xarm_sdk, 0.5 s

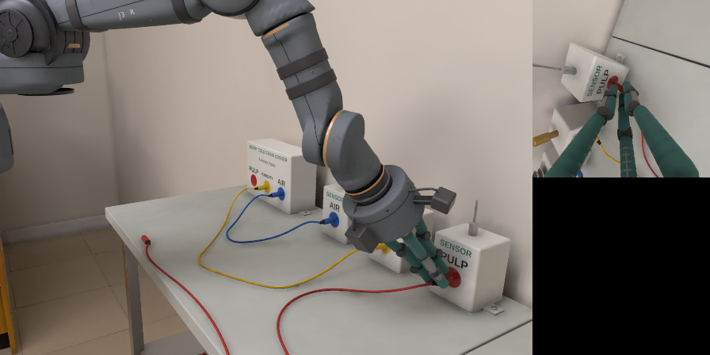R 705 -356 59, 63 -13 -77, -38 -91 -16, 14. Base. Camera 133 -790 403, 49 83 -27, 86 -51 1
arm.set_servo_cartesian([704.9, -356.4, 58.6, -168.6, -38.5, -30.1])
arm.set_gripper_position(94)
base.move(0.0, 0.0, 0.0)

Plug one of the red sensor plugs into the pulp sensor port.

arm.set_servo_cartesian([728.7, -351.9, 61.7, -167.1, -40.7, -30.2])
arm.set_gripper_position(49)
base.move(-0.2, 0.0, 0.0)
